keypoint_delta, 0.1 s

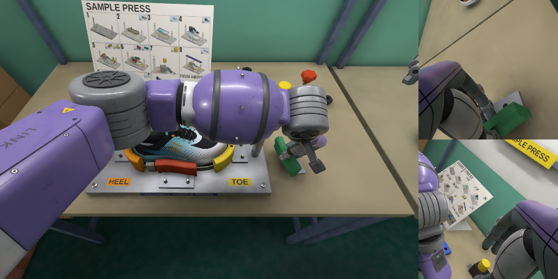R 307 176 209, -19 94 28, -54 -34 77, 39, tips 15 20 124, 21 74 125, 4 74 125, -12 74 122. L 216 433 260, -19 98 12, -92 -14 -36, 13, tips 13 -23 127, 21 -51 123, 4 -51 122, -12 -52 120. Base. Head 0 54. Camera 494, 0 81 58, 100 0 0

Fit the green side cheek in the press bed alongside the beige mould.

R500500500503501496498498503t500500500m500500500r500500500 L500476501511501504488498495t499493499i500504498m501503498r500504498 B500500500
